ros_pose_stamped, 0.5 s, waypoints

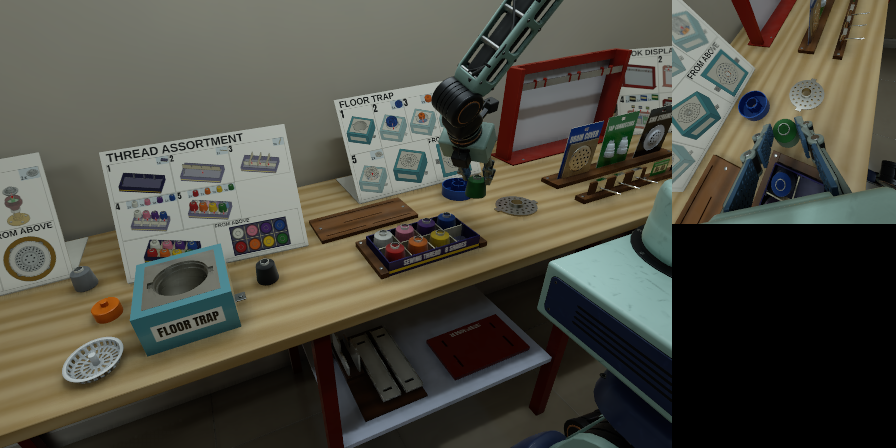R 516 -65 935, 37 -53 -76, -83 -56 -1, 39. Base. Camera -168 507 1339, 81 -26 -52, -34 -94 -8
pose: {position: {x: 0.5155, y: -0.0654, z: 0.9352}, orientation: {x: 0.828, y: -0.444, z: 0.306, w: 0.156}}
gripper: {position: 0.0390}
base: {forward: 0.0000, left: 0.0000, turn_left: 0.000}

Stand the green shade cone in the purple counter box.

pose: {position: {x: 0.4501, y: 0.0173, z: 0.9252}, orientation: {x: 0.850, y: -0.402, z: 0.311, w: 0.141}}
gripper: {position: 0.0298}
base: {forward: -0.0001, left: 0.0001, turn_left: 0.000}
